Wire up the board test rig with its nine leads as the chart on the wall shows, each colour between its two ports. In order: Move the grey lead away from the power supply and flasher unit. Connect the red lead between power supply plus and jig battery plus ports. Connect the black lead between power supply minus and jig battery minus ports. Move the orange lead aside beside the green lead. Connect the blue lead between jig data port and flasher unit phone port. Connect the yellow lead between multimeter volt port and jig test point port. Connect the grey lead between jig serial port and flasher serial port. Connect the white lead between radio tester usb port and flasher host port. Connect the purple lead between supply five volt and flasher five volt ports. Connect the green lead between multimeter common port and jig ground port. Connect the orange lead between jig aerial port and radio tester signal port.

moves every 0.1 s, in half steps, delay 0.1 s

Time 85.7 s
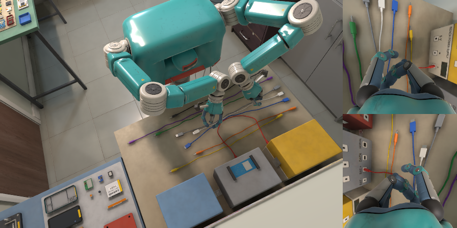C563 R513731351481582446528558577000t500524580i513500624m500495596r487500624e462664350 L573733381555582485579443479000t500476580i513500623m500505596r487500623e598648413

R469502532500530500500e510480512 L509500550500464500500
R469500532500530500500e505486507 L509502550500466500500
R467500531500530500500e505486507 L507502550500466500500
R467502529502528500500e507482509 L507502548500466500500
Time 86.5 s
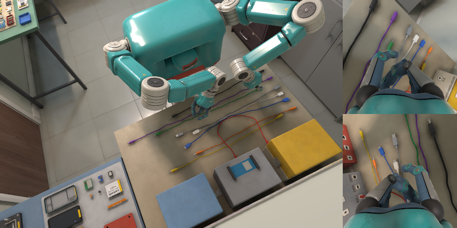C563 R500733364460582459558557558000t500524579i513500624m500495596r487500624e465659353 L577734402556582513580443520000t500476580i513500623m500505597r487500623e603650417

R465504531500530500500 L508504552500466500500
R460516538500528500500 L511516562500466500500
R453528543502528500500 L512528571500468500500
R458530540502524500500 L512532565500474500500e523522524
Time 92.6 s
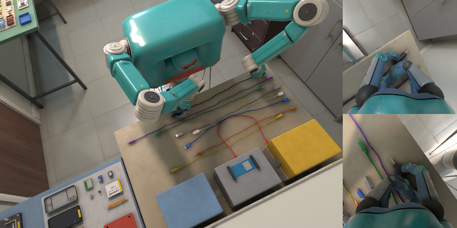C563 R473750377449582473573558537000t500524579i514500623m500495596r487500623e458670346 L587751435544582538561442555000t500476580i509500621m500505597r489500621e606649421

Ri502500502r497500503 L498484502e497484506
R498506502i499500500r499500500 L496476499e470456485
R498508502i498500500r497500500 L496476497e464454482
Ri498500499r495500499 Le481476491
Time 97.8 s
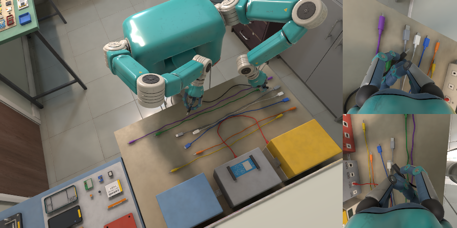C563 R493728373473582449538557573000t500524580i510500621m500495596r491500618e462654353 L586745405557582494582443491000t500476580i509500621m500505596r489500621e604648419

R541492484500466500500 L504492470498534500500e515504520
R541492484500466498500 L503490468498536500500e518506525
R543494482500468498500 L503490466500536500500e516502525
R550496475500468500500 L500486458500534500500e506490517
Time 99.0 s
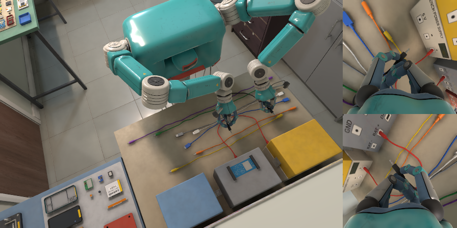C563 R535730348513583445479556580000t500524580i510500621m500495596r491500618e465658354 L583734367534583455550444434000t500476579i509500621m500505596r489500621e605641426

R549542433500488500500 L515530425500512500500
R533544440 L520540436500506500500
R524540451500498498500 L518538450
R515528466 L515528468
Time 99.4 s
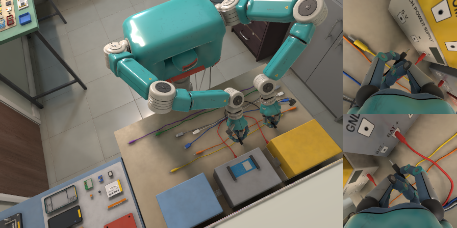C563 R546739334518583447473556578000t500524579i510500621m500495596r491500618e469669355 L586741352530583453543444429000t500476580i509500621m500505597r489500621e604647420

R508518477 L510518477
R504508488 L504508488
L500500498
hold
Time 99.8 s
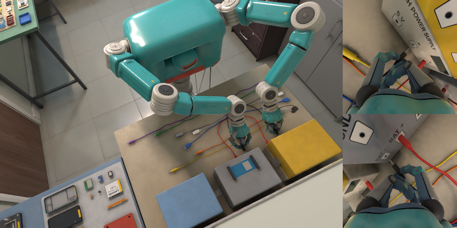C563 R548743329518583447472556578000t500524580i510500621m500495596r491500618e470674355 L588745347530583453543444429000t500476580i509500621m500505597r489500621e603652416

hold
hold
R501498496500502500500 L503498496
R503496492 L505498491498502500500
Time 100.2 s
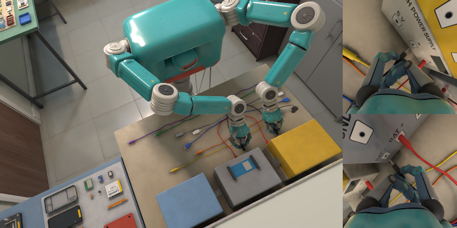C563 R548743329519583447473556578000t500524580i510500621m500495596r491500618e470674355 L588745347530583452543444429000t500476579i509500621m500505596r489500621e603652416

R505498491498504500500 L506498489498504500500
R505498491 L503498490500504500500
R503498492 L503500492
R501496494 L503498492
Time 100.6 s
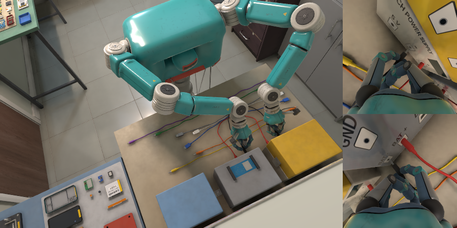C563 R549743326517582446474557578000t500524579i510500621m500495596r491500618e471675357 L589745344529583451542444429000t500476580i509500621m500505597r489500621e603652416

R503496496 L503496496
L500496498
R500498498
hold
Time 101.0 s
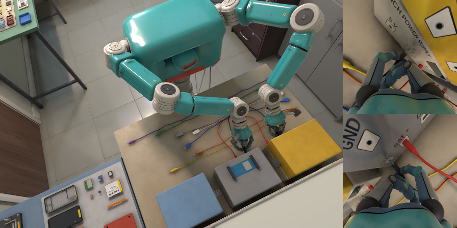C563 R550743326517582446474557578000t500524580i510500621m500495596r491500618e472676357 L590745343529583451541444429000t500476579i509500621m500505596r489500621e602653415

hold
hold
L502498498
R498496500 L503498494
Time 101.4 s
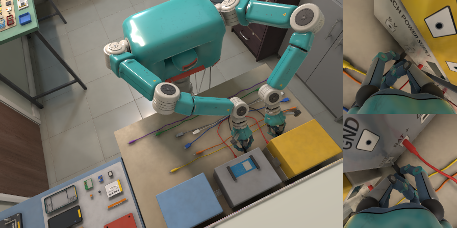C563 R550743326517582446474557578000t500524579i510500621m500495596r491500618e472676357 L590745343529583451542444429000t500476580i509500621m500505597r489500621e602653415

R498496502 L505496495500504500500
R497496504 L505496495500506500500
R499498506 L503496494498498500500
R499498506 L499496496498490500500
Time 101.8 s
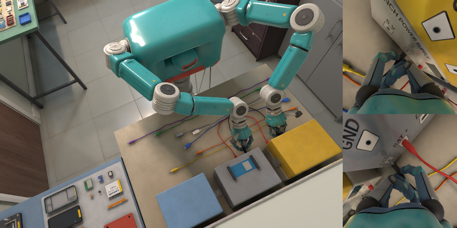C563 R549743326517582446475557578000t500524580i510500621m500495596r491500618e472676357 L590745342527583451540444428000t500476580i509500620m500505597r489500621e602653415

R497498506 L501496496500498500500
R497498506 L505496497500508500500
R499496506 L505496497498502500500
R499496506 L501496496498490500500
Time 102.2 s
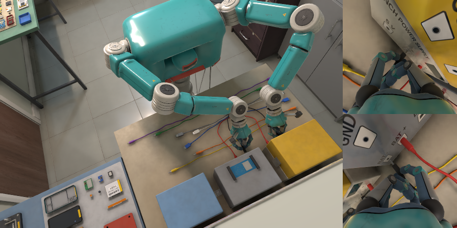C563 R549743327517582446474557578000t500524580i510500621m500495596r491500618e471675356 L590745342527583451541444428000t500476579i509500620m500505596r489500621e602653415

R497498504 L501496496500496500500
R497498504 L503496496500506500500
L504498501
R499496504 L502498502498500498500
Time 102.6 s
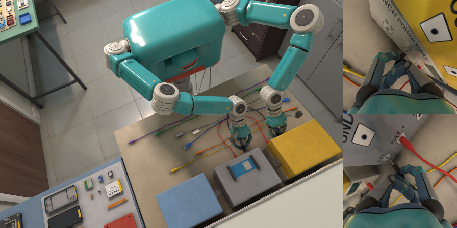C563 R549743328517582446474557578000t500524579i510500621m500495596r491500618e471675356 L590745342527583451541444428000t500476580i509500620m500505597r489500621e602653415

hold
L498496500500498500500
hold
hold
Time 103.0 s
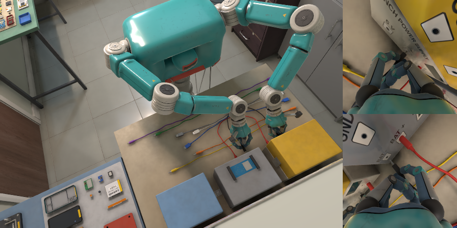C563 R549743328517582446474557578000t500524580i510500621m500495596r491500618e471675356 L590745342528583451542444429000t500476579i509500620m500505596r489500621e602653415

Li502500499r499500499
Li507500500r493500500
Li507500499r493500499
Li507500499r493500499
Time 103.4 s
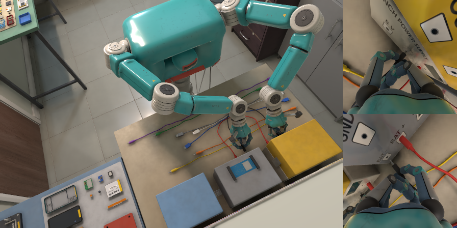C563 R549743328517582446474557578000t500524579i510500621m500495596r491500618e471675356 L590745342528583451542444429000t500476580i512500620m500505597r486500621e602653415

Li507500501r496500501
Li503500503r499500502
Li500500502r501500502
Li498500502
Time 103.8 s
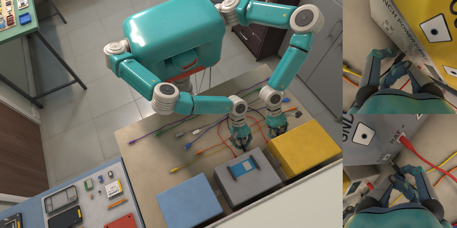C563 R549743328517582446474557578000t500524580i510500621m500495596r491500618e471675356 L590745342528583451542444429000t500476580i519500621m500505597r481500622e602653415

Lr502500501
hold
Li500500501
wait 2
R501498496 L497498508500504500500
